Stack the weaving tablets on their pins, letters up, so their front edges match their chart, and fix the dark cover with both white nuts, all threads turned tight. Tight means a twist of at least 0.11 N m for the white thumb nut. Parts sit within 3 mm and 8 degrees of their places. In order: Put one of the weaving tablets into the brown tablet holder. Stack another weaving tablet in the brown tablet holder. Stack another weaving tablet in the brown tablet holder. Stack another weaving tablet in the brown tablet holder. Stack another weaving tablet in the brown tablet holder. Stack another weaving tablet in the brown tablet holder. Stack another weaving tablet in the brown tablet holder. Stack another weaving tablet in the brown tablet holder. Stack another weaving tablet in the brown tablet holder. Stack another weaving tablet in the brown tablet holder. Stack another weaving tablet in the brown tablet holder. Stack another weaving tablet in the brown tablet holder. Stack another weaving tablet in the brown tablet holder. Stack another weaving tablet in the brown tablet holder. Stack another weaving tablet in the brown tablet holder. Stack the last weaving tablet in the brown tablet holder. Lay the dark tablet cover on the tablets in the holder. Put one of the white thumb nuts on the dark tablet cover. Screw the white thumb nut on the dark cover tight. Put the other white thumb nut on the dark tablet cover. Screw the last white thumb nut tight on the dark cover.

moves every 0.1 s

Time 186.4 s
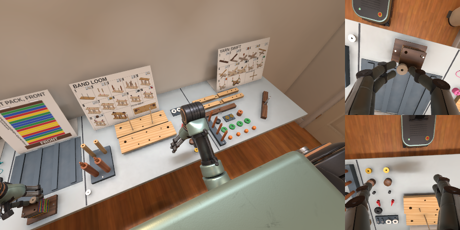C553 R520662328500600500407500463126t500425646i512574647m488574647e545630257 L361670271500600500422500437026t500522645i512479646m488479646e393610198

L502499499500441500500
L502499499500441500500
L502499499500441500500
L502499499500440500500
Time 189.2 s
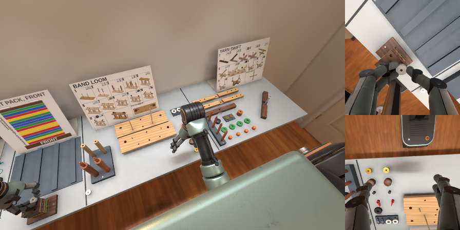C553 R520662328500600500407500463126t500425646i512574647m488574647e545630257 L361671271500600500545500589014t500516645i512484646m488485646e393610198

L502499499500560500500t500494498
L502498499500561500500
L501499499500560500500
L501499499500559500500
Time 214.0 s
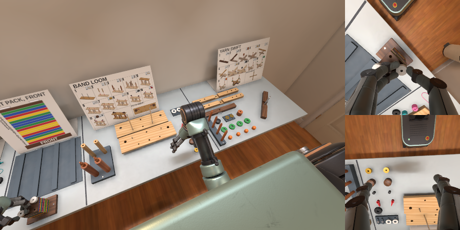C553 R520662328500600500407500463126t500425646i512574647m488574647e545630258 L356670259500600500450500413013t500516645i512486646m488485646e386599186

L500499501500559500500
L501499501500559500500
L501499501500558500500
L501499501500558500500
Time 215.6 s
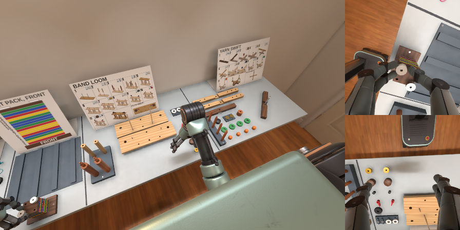C553 R520662328500600500407500463126t500425646i512574647m488574647e545630257 L356671260500600500432500573022t500520645i512481646m488481646e386600187

L501499499500444501500t500501500i500498500
L501498498500440501500
L501498498500439500500m500499500
L501498498500441500500m500499501
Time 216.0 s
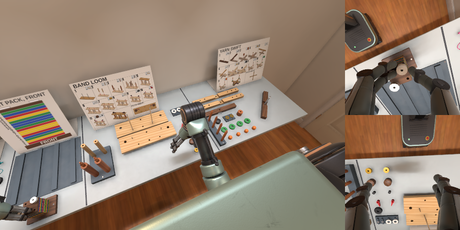C553 R520662328500600500407500463126t500425646i512574647m488574647e545630257 L356670259500600500400500499024t500521645i512480646m488480646e386599187

L501499499500440500500t500501501m500499501
L502499499500440500500
L502499499500440500500
L502499499500440500500i500499501
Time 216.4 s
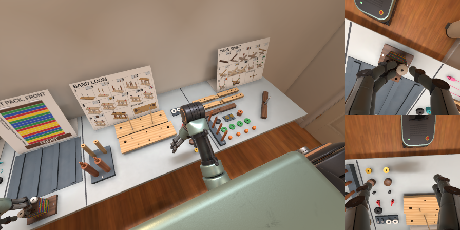C553 R520662328500600500407500463126t500425646i512574647m488574647e545630257 L356671259500600500434500425026t500522646i512480646m488479647e386599187

L502498499500441500500
L502498499500440500500
L502498499500440501500
L502499499500439501500
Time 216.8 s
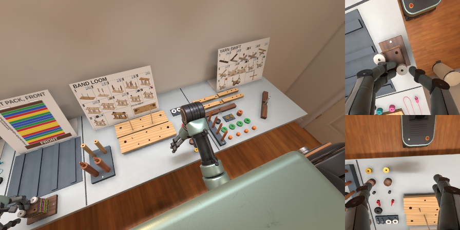C553 R520662328500600500407500463126t500425646i512574647m488574647e546630257 L356670259500600499511500401026t500522646i512479647m488479647e386599186

L502499499500440500500
L502499500500441500500
L502498500500441500500
L502498500500440500500
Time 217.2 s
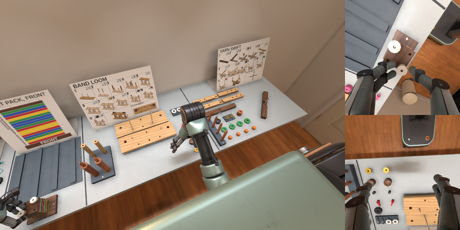C553 R520662328500600500407500463126t500425646i512574647m488574647e545630257 L356670259500600499581499442026t500522646i512479647m488479647e386599187

L501498500500441500500
L501499500500441500500
L502499500500441501500
L502499500500440501500
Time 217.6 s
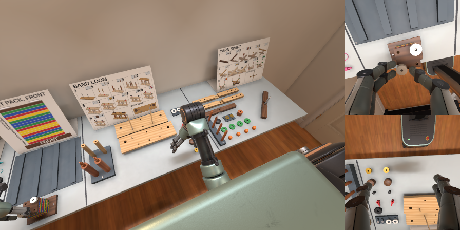C553 R520662328500600500407500463126t500425646i512574647m488574647e546630257 L356670259500600500598500521026t500522646i512479647m488479647e386599187

L501499500500440500500
L501498500500441500500
L501498500500441500500
L501498500500440501500t500495500i500505500m500505500
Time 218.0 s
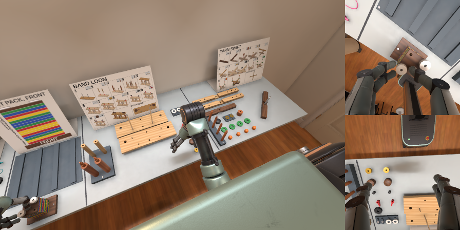C553 R520662328500600500407500463126t500425646i512574647m488574647e545630257 L356670260501600500550500586026t500522646i512479647m488479647e386599187

L500499500500441501500t500494500i500506500
L500499500500444500500t500494500i500506500m500506500
L501499500500463500500t500496499i500503499m500503499
Lt500494497i500505498m500505498
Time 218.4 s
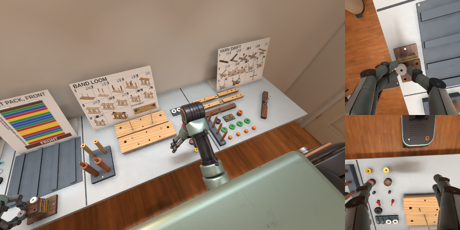C553 R520662328500600500407500463126t500425646i512574647m488574647e546630257 L356670260500600500489500599016t500517646i512484647m488484647e386600187

Lt500493497m500505498
L501498499500500500500
Li500505498m500505498
L502498499500504500500m500505499
L502498499500523500500i500505499
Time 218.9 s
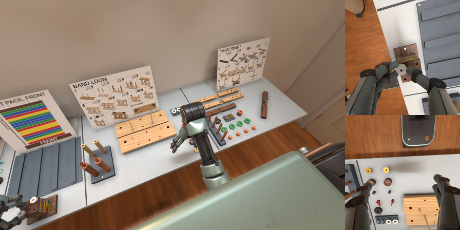C553 R520662328500600500407500463126t500425646i512574647m488574647e546630257 L356670260500600500493500600014t500516645i512484646m488485646e386600187

L502498499501544500500
L502498499501557500500
L502498499500559501500
L502498499500560501500t500495499i500504499m500503499
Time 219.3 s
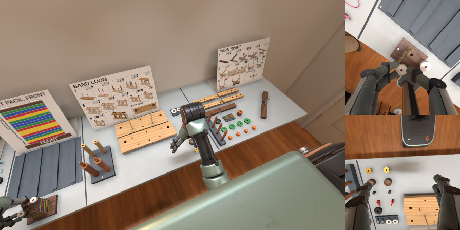C553 R520662328500600500407500463126t500425646i512574647m488574647e546630257 L356670260500600500565500576014t500516645i512484647m488485647e386599187

L502498499500561500500
L501498499500559500500t500496499i500503499
L501499499500559500500m500502499
L501499499500560500500t500497499
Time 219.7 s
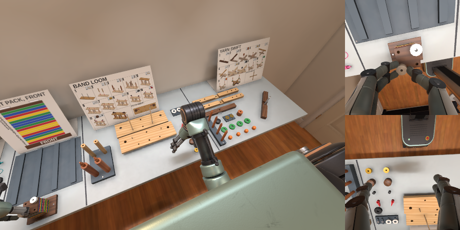C553 R520662328500600500407500463126t500425646i512574647m488574647e545630257 L356670259500600500600500502015t500516646i512484647m488485647e386599187

L501498499500560500500i500502499
L501498499500559500500
L501499499500560500500
L501499499500560500500
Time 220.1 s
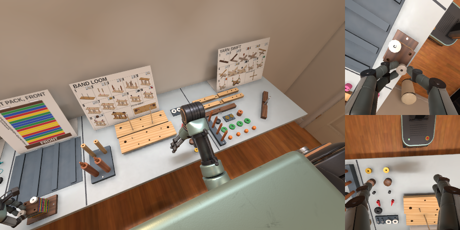C553 R520662328500600500407500463126t500425646i512574647m488574647e546630257 L356670259500600500569500427015t500517646i512484647m488485646e386599186

L501498500500559500500
L500498500500559500500
L500499500500560500500
L501499500500560500500
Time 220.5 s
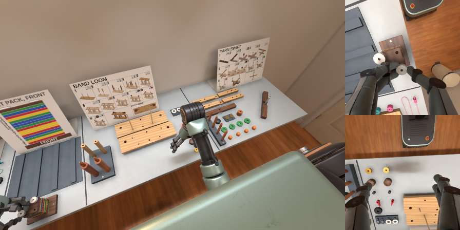C553 R520662328500600500407500463126t500425646i512574647m488574647e546630257 L356670259500600499494499400015t500517646i512485647m488485646e386599187

L501498500500560500500t500495498
L501498500500561500500i500503499
L501499500500560500500
L501499500500559500500t500495498
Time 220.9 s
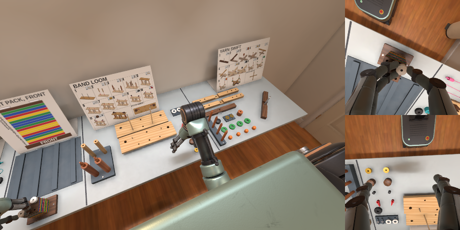C553 R520662328500600500407500463126t500425646i512574647m488574647e546630257 L356671259500600500421500438015t500516646i512485646m488485646e386599187

L501498501500559500500
L501498501500560500500t500496498i500502499
L502498501500559500500t500495498i500503499
L502498500500559500500t500494498m500503499
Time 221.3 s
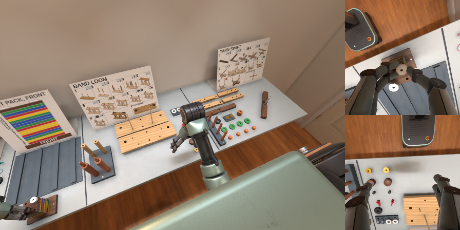C553 R520662328500600500407500463126t500425646i512574647m488574647e546630257 L356670259500600500401500517015t500516645i512484646m488485646e386599187

L502498500500559500500t500496499m500502500
L502498500500560500500t500499500i500501500m500501500
L502498500500557500500t500501500i500499500m500499500
L502499500500536500500t500502500i500498500m500498500
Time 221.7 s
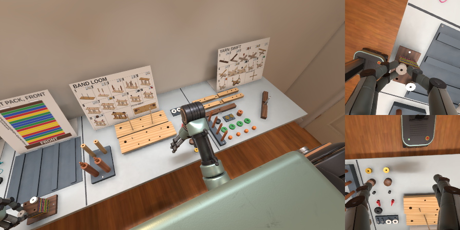C553 R520662328500600500407500463126t500425646i512574647m488574647e546630257 L356670260500600500443500582017t500517646i512483647m488484647e386599187

Lt500504500i500497500m500496500
L501499499500502500500t500504500i500496500m500496500
hold
Li500498500m500498500
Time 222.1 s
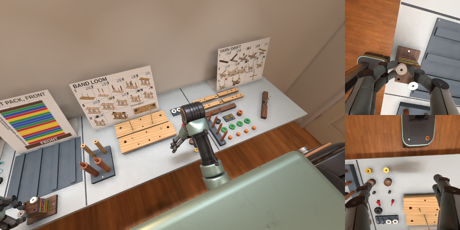C553 R520662328500600500407500463126t500425646i512574647m488574647e546630257 L356670260500600500447500585024t500521646i512479647m488481647e386600187

L501499499500490500500m500498500
L501498499500468500500
L501498499500450501500
L501499499500442501500
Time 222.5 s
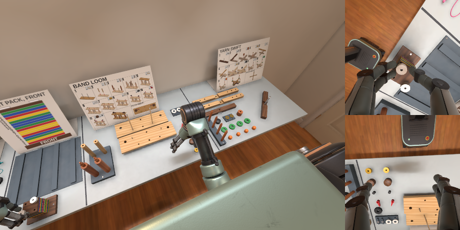C553 R520662328500600500407500463126t500425646i512574647m488574647e545630257 L356670259500600500414500551025t500522646i512479647m488479647e386599187

L501499499500441500500
L501499498500440500500
L501498498500440500500
L502499499500441500500
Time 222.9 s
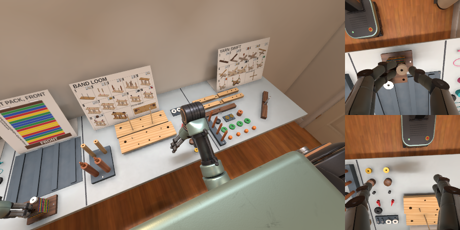C553 R520662328500600500407500463126t500425646i512574647m488574647e546630257 L356670259500600500405500469025t500522646i512479647m488479647e386599187

L502499499500440500500
L502499499500441500500
L502498499500442501500
L502498499500440501500
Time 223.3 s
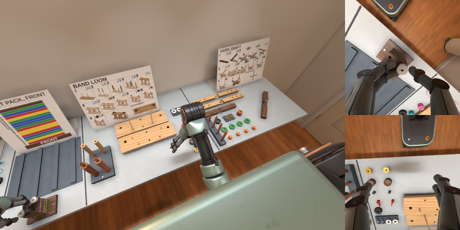C553 R520662328500600500407500463126t500425646i512574647m488574647e546630257 L356670259500600500458499409025t500522646i512479647m488479647e386599187

L502499499500441500500
L502499499500441500500
L502499499500441500500
L502498500500441500500
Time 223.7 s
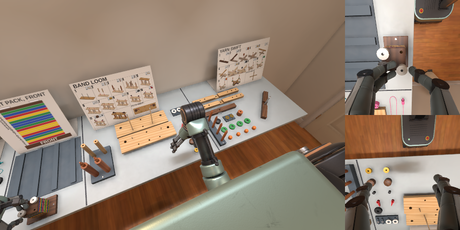C553 R520662328500600500407500463126t500425646i512574647m488574647e545630257 L356671259500600499539499408025t500522646i512479647m488479647e386599186

L502498500500440500500
L502499500500440500500
L502499500500441501500
L501499500500441501500
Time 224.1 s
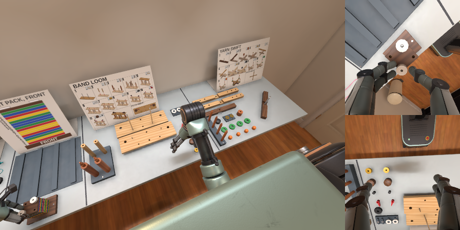C553 R520662328500600500407500463126t500425646i512574647m488574647e546630257 L356670259500600499595500468025t500522646i512479647m488479647e386599187

L501498500500440500500
L501498500501441500500
L501498500500441500500
L501499500500440500500
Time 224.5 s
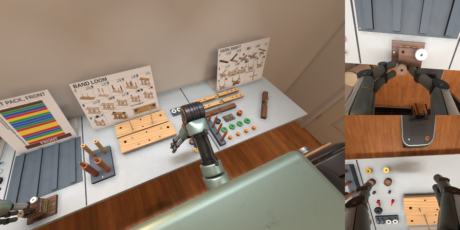C553 R520662328500600500407500463126t500425646i512574647m488574647e545630257 L356670259501600500588499548025t500522646i512479647m488479647e386599187

L501499500500441500500
L501499500500440501500
L501499500500441500500t500494500i500506500m500505500
L501499500500440500500
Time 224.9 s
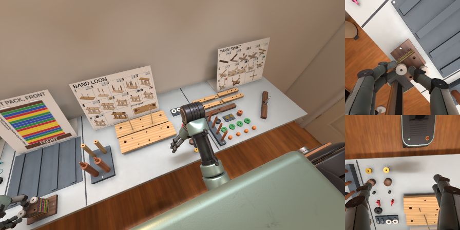C553 R520662328500600500407500463126t500425646i512574647m488574647e545630257 L356670260500600500523499597021t500519646i512481647m488481647e386599187

L500498499500450500500i500506500m500506500
L501498499500473500500t500497499i500503499m500503499
Lt500494497i500504498m500504498
Lt500495498i500503499
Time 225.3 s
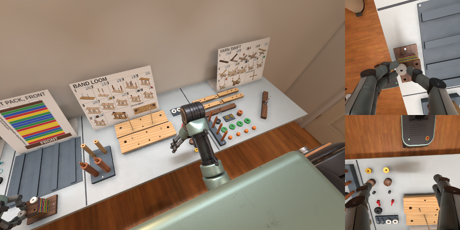C553 R520662328500600500407500463126t500425646i512574647m488574647e546630257 L356670260500600501489500599015t500516645i512485647m488484646e386599187

Lm500502499
Lt500495498i500503499m500503499
hold
L502498499t500494498i500504498m500504499
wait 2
L503497499500523500500i500504499
L503497499500546501500
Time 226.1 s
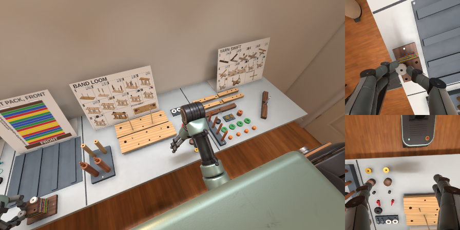C553 R520662328500600500407500463126t500425646i512574647m488574647e546630257 L356670260500600500510500600014t500516645i512484646m488485646e386599186

L503498499500558501500t500493498i500505499
L503498499500559500500t500493497i500506498m500504499
L503498499500559500500t500495498i500504498m500503499
L502498498500559500500
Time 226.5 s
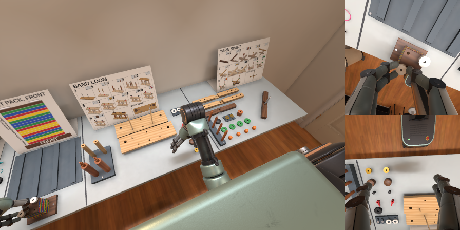C553 R520662327500600500407500463126t500425646i512574647m488574647e546630257 L357670259500600500579500561014t500515645i512484647m488484646e386599186

L502498498500559500500m500503499
L501498498500560500500
L501498499500560500500
L501497499500560500500i500505499
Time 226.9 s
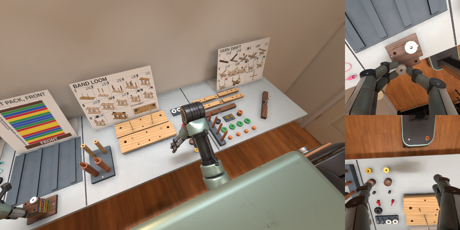C553 R520662328500600500407500463126t500425646i512574647m488574647e546630257 L357670259501600500598499482014t500516645i512484646m488484646e386599186

L501498499500559500500
L501498499501560500500
L501498499501561500500
L501498499500560500500
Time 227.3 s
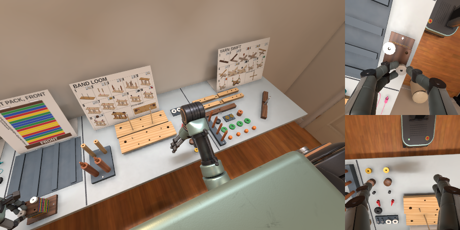C553 R520662328500600500407500463126t500425646i512574647m488574647e546630257 L356671259500600500552500415014t500516645i512485647m488484646e386599186

L501498500500559500500
L501498500500559500500
L501498500500559500500i500503499
L501498500500560500500t500494498i500503499
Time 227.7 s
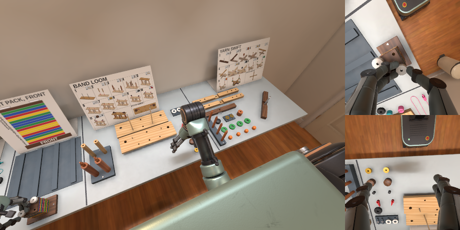C553 R520662328500600500407500463126t500425646i512574647m488574647e546630257 L356671259500600499472499404014t500516645i512485647m488484646e386599186

L501498500500560500500t500493498i500504499m500504499
L501498500501559500500i500504498
L502498501501559500500
L502498501500559500500m500503499
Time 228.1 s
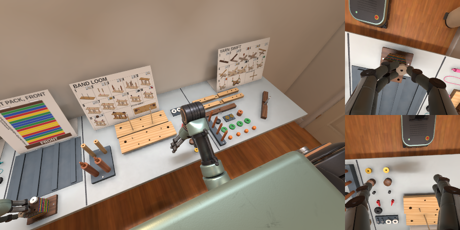C553 R520662328500600500407500463126t500425646i512574647m488574647e546630257 L356671259500600500410500456014t500516646i512485646m488485646e386599186

L502498501500560501500t500494498i500503499m500502499
L502498501500560500500
L502498500500560500500
L503498500500560500500t500496498i500502499
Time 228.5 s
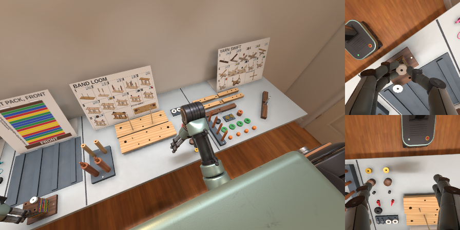C553 R520662328500600500407500463126t500425646i512574647m488574647e546630257 L356671259500600500407500537014t500516646i512485646m488485646e386599187

L503498500500560500500t500499500i500501500m500501500
L503498500500556500500t500501500i500499500m500499500
L503498500500537500500t500502500i500498500m500498500
Lt500503500i500497500m500496500
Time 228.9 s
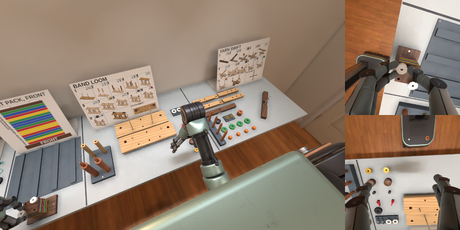C553 R520662328500600500407500463126t500425646i512574647m488574647e546630257 L356670260500600500447500585018t500519646i512483647m488484646e386599187

Lt500504500i500496500m500495500
hold
Lm500498500
Lm500499500
L500499499
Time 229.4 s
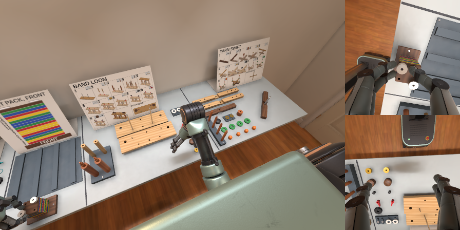C553 R520662328500600500407500463126t500425646i512574647m488574647e546630257 L356670260500600500447500585026t500522646i512479647m488480646e386599187

L500500499t500500499
hold
hold
hold
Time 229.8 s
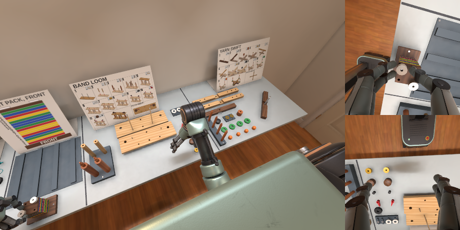C553 R520662328500600500407500463126t500425646i512574647m488574647e545630257 L356671259500600500447500585026t500522645i512479647m488479646e386600187

L501498499500477500500
L501498499500454500500
L501499499500442500500
L501499499500440500500
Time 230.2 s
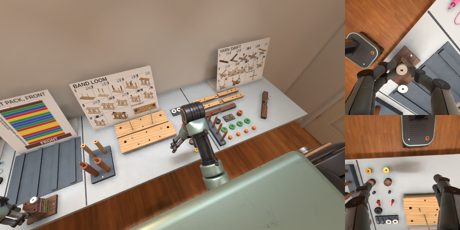C553 R520662328500600500407500463126t500425646i512574647m488574647e545630257 L356671259500600500408500539026t500522645i512479647m488479646e386599187

L501499499500441501500
L501498498500441501500
L502499498500440500500
L501498498500439500500
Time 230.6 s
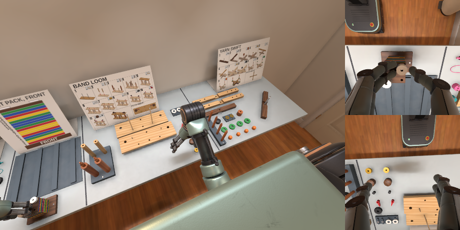C553 R520662328500600500407500463126t500425646i512574647m488574647e545630257 L356671259500600500409500459026t500522645i512479647m488479646e386599186

L501499499500441500500
L502498499500440500500
L502499499500441500500
L502499499500441500500
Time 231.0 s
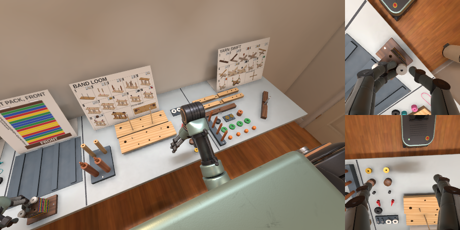C553 R520662328500600500407500463126t500425646i512574647m488574647e545630257 L356671259500600499470500404026t500522645i512479647m488479646e386599186

L502499500500440500500
L502498500500441500500
L502498500500440500500
L502499499500440501500
